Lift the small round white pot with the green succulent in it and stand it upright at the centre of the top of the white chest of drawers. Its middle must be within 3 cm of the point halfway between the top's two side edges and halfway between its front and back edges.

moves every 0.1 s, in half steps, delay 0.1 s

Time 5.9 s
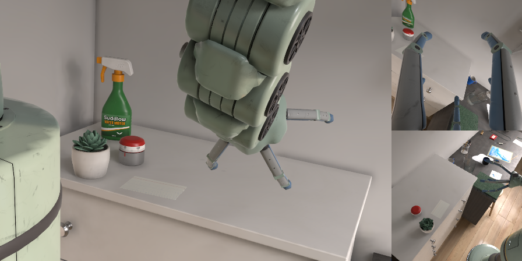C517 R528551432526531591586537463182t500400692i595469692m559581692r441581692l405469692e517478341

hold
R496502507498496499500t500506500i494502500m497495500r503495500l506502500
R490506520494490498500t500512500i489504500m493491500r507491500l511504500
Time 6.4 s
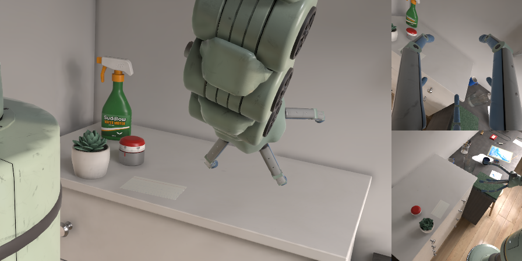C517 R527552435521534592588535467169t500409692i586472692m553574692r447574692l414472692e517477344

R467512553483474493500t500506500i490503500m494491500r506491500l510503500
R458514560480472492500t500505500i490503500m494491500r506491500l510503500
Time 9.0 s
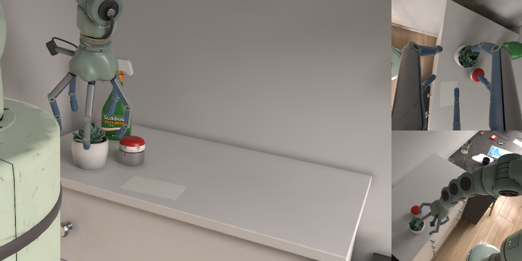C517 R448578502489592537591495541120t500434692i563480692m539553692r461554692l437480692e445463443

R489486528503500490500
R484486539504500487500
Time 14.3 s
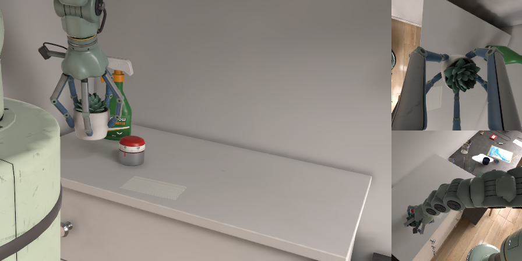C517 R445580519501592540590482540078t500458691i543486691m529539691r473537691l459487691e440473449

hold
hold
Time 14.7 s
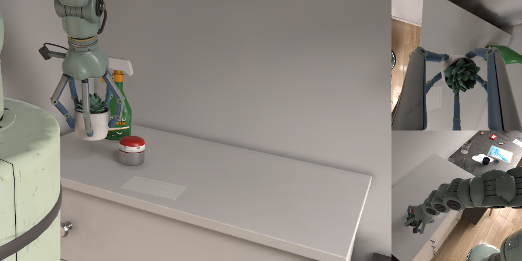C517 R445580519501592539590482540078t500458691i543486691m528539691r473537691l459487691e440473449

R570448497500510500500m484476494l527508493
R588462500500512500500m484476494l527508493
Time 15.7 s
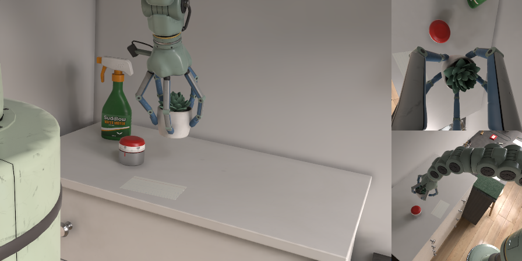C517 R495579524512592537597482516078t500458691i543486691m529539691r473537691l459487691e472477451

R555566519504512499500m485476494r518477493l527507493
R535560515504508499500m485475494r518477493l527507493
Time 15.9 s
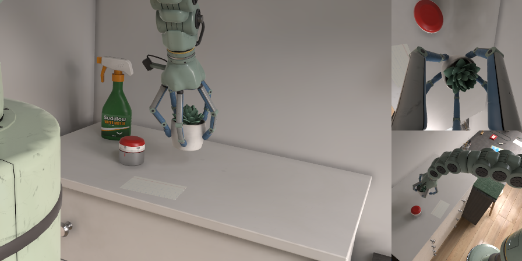C517 R502586526513592536598482511078t500458691i543486691m529539691r473537691l459487691e479486453

R514552509503504499500m485475494r518477493l527507493
R501542504m485475494r518477493l527507493
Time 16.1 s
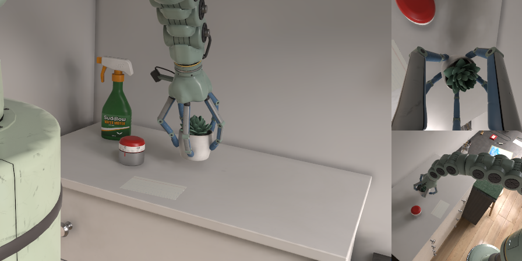C517 R506592527514592536598482508078t500458691i543486691m529539691r473537691l459487691e482493454

R496528501i471509493m485475494r518477493l527507493
R496516499i471509493m485475494r518477494l527507494
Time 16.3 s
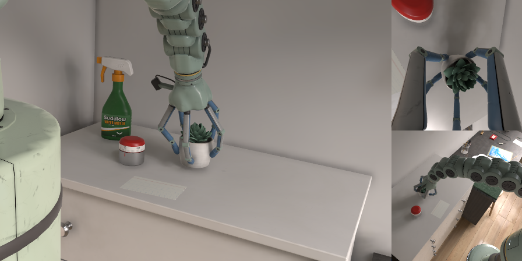C517 R506596528514592536598482508078t500458691i543486691m529539691r473537691l459487691e482498455

R498506499i471509493m485475494r518477494l527507494
Ri471509493m485475494r518477493l527507493
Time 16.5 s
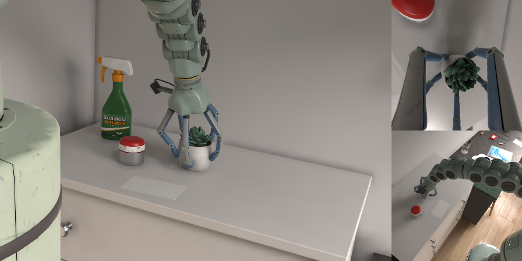C517 R506598528514592537598481508078t500458691i543486691m529539691r473537691l459487691e482499455

R498500499i471509493m485475494r518477493l527507493
Ri471509493m485475494r518477493l527507493
Ri471509493m485475494r518477494l527507494
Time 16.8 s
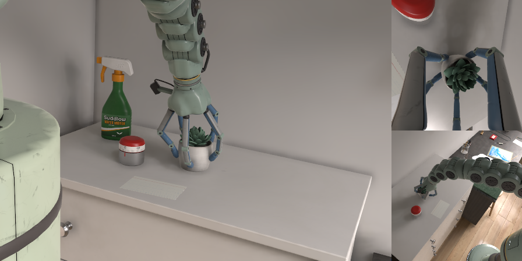C517 R506598528515592537598481508078t500458691i543486691m529539691r473537691l459487691e482499455

Rt500510498i485505498m492487498r509488498l514503498
Rt500499500i500500501m500500501r500500501l500500501
Ri501500500m501501500r500501500l499500500
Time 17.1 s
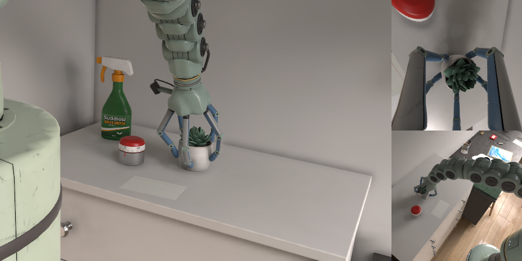C517 R506598528514592537598481508079t500458691i544486691m529540691r473537691l458486691e482500455

Rt500498500i501500500r499501500l499500500
R498498499t500498500i501500499m501501499r499501499l498499499
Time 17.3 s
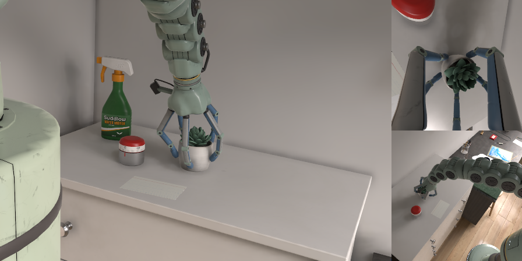C517 R506598528514592537598481508082t500457691i545485691m530541692r472539692l457486692e482500455

Rt500497500i502499500m501501500r499502500l498499500
R499492497t500490500i508497500m505507500r496506500l492497500
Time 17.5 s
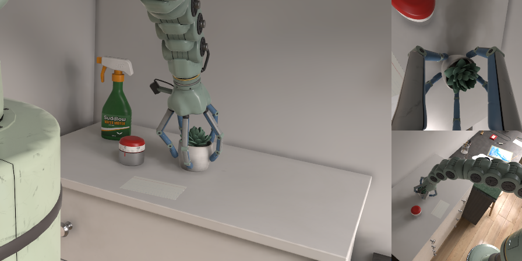C517 R505598528514592537598481508084t500455691i546485691m531542691r471539691l456486691e482499455

R501488498t500485500i512496500m508511500r493510500l488496500
R501478496t500482500i516495500m510513500r490513500l484495500
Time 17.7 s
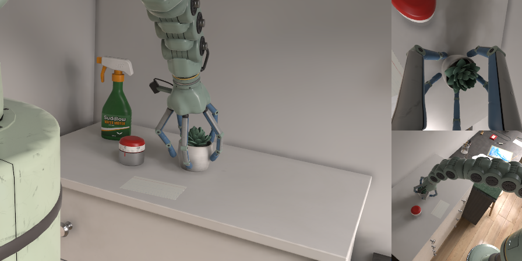C517 R505597528514592537598481508094t500449691i550484691m533546691r469542691l452484691e482499455

R499468496t500483500i516495500m510513500r490514500l483495500
R497454491i510497500m506508500r494509500
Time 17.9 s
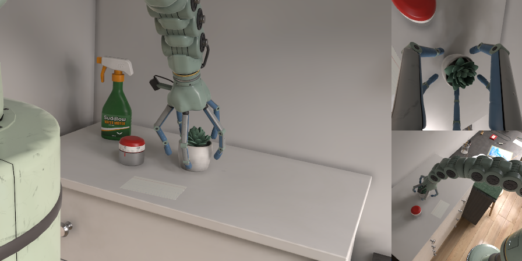C517 R505594527515592537598481508116t500437691i561480691m540554691r463551692l441481691e482497455

R496444486497500501500m502502500
R493432483m499498500
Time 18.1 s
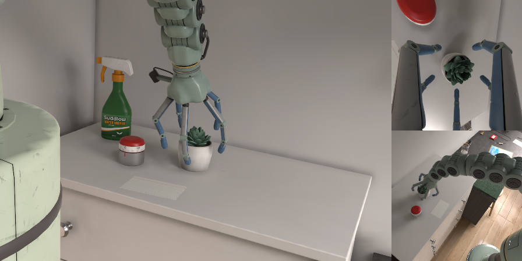C517 R505590526515592537598481508130t500430691i567478691m544560691r459557692l433478691e481492454

R491418481495500503500
R489416476493500502500e489430482
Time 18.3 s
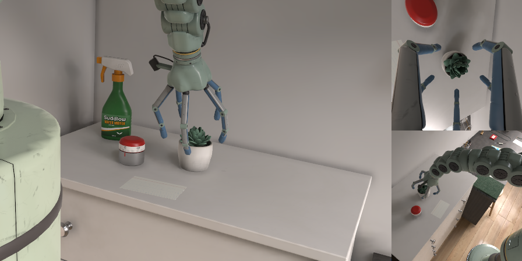C517 R504582524514592537598481508130t500429691i567478691m543559691r458557691l433478691e480485452

R489416476493500502500e491436481
R491424481493500502500e491444487
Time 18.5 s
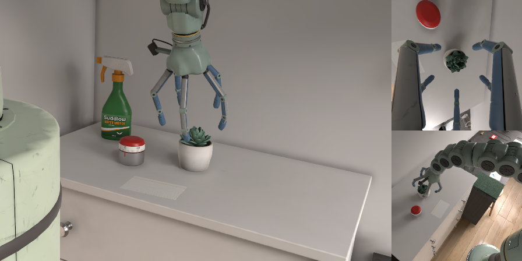C517 R503573521514592535598482508129t500429691i567478691m542558691r458557691l433478691e478477450

R490438484
R492460491495498503500
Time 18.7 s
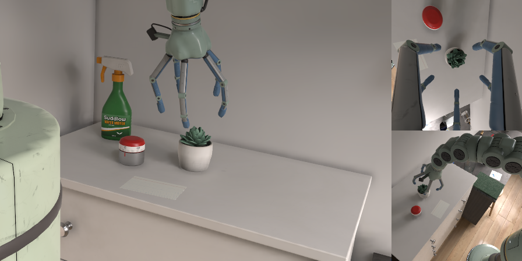C517 R502566519514593534598483508129t500429691i567478691m542558691r458557691l433478691e477470448

R497480497
R500496500497500501500
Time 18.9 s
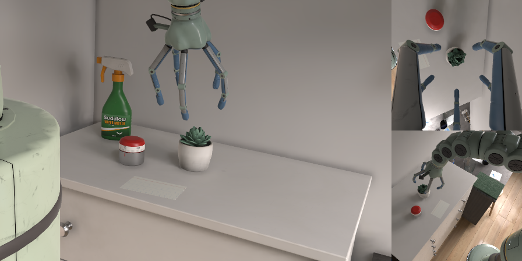C517 R502562518513594533598483509129t500429691i567478691m542558691r458557691l433478691e476467447

hold
hold
